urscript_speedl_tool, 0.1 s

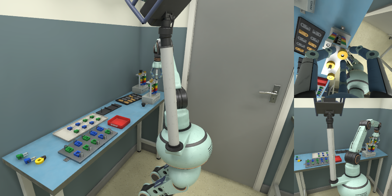R 98 384 1514, 0 100 0, 83 0 -56, 41, tips 0 -29 147, 25 14 146, -24 14 146. Base. Camera 597, 1 36 93, 100 -3 0

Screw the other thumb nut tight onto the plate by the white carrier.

speedl(in_tool([0.000, 0.000, 0.000, 0.00, 0.00, -2.23]), a=5)
rq_move(181)
set_thumb([0.000, 0.000, 0.000])
set_index([0.000, 0.000, 0.000])
set_middle([0.000, 0.000, 0.000])
set_base([0.000, 0.000, 0.00])
